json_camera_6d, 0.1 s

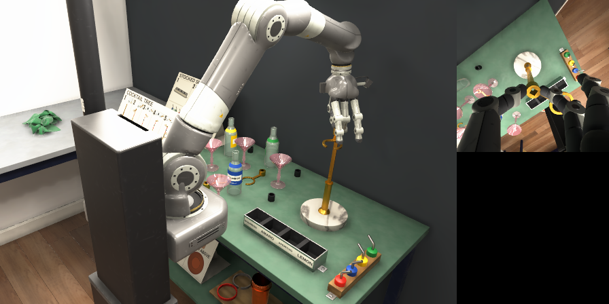R 359 -82 1279, 6 92 39, 10 39 -92, 21, tips 0 -23 174, 30 94 176, 0 22 178, -30 94 176. Base. Camera 879, 3 -88 -47
{"arm": {"position": [0.359, -0.082, 1.279], "rotation": [0.993, -0.095, 0.065, 0.097, 0.387, -0.917], "gripper": 0.021, "thumb": [0.000, -0.023, 0.174], "index": [0.030, 0.094, 0.176], "middle": [0.000, 0.022, 0.178], "ring": [-0.030, 0.094, 0.176]}, "base": [0.000, 0.000, 0.000]}

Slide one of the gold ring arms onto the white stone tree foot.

{"arm": {"position": [0.358, -0.073, 1.283], "rotation": [0.993, -0.095, 0.066, 0.098, 0.386, -0.917], "gripper": 0.006, "thumb": [0.000, 0.007, 0.160], "index": [0.030, 0.094, 0.176], "middle": [0.000, -0.024, 0.154], "ring": [-0.030, 0.094, 0.176]}, "base": [0.000, 0.000, 0.000]}
